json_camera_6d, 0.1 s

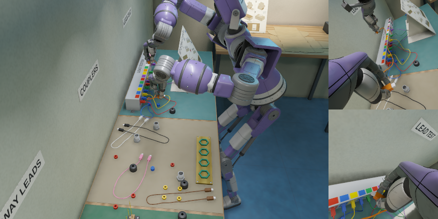R -75 -260 1492, 1 79 61, -59 -49 64, 8, tips 15 35 124, 23 58 126, 6 58 125, -10 43 56. L -20 -66 1232, 1 78 62, 35 58 -74, 8, tips 15 -34 124, 24 -56 126, 6 -58 125, -10 -42 56. Base. Camera 966, -1 -80 -60
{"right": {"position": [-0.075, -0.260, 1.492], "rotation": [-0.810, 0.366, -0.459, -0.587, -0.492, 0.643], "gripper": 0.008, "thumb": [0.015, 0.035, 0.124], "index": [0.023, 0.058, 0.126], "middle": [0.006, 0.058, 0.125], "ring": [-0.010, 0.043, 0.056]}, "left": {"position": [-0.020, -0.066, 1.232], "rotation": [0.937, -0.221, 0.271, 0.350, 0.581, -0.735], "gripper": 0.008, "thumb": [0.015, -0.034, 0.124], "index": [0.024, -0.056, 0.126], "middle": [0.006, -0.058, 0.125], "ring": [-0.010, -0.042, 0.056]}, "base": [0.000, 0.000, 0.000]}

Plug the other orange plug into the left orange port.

{"right": {"position": [-0.075, -0.261, 1.493], "rotation": [-0.810, 0.366, -0.459, -0.587, -0.492, 0.644], "gripper": 0.000, "thumb": [0.016, 0.049, 0.120], "index": [0.022, 0.051, 0.123], "middle": [0.006, 0.052, 0.122], "ring": [-0.010, 0.042, 0.057]}, "left": {"position": [-0.020, -0.066, 1.233], "rotation": [0.937, -0.221, 0.272, 0.350, 0.580, -0.735], "gripper": 0.000, "thumb": [0.017, -0.048, 0.119], "index": [0.022, -0.049, 0.122], "middle": [0.005, -0.051, 0.123], "ring": [-0.010, -0.042, 0.056]}, "base": [-0.001, -0.030, -0.032]}
